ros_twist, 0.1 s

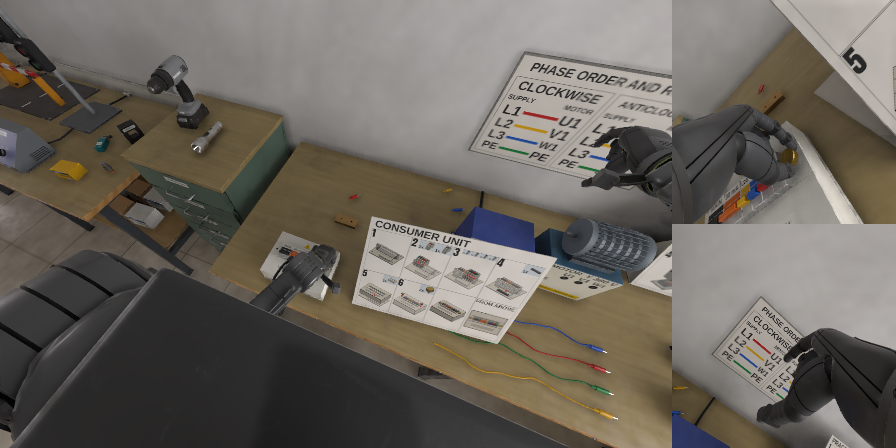R 583 -275 1242, 46 0 -89, 89 0 46, 42, tips 13 2 104, 13 77 105, 5 37 63, -8 34 56, -18 33 50. L 370 155 860, 1 0 -100, -100 0 -1, 4, tips 6 -27 104, 21 -49 106, 6 -38 58, -8 -35 52, -18 -34 47. Base. Head 22 58. Camera 116 24 1552, 49 20 -85, 38 -93 0

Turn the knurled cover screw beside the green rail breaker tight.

right_twist: {linear: {x: 0.000, y: 0.000, z: 0.000}, angular: {x: 0.00, y: 0.00, z: 0.00}}
right_gripper: {position: 0.042}
right_thumb: {thumb_x: 0.000, thumb_y: 0.000, thumb_z: 0.000}
right_index: {index_x: 0.000, index_y: 0.000, index_z: 0.000}
right_middle: {middle_x: 0.000, middle_y: 0.000, middle_z: 0.000}
right_ring: {ring_x: 0.000, ring_y: 0.000, ring_z: 0.000}
right_little: {little_x: 0.000, little_y: 0.000, little_z: 0.000}
left_twist: {linear: {x: 0.000, y: 0.000, z: 0.000}, angular: {x: 0.00, y: 0.00, z: 0.00}}
left_gripper: {position: 0.000}
left_thumb: {thumb_x: -0.049, thumb_y: 0.074, thumb_z: 0.021}
left_index: {index_x: 0.039, index_y: -0.071, index_z: 0.025}
left_middle: {middle_x: 0.000, middle_y: 0.000, middle_z: 0.000}
left_ring: {ring_x: 0.000, ring_y: 0.000, ring_z: 0.000}
left_little: {little_x: 0.000, little_y: 0.000, little_z: 0.000}
cmd_vel: {linear: {x: 0.000, y: 0.000}, angular: {z: 0.00}}
head: {pan: 0.00, tilt: 0.00}
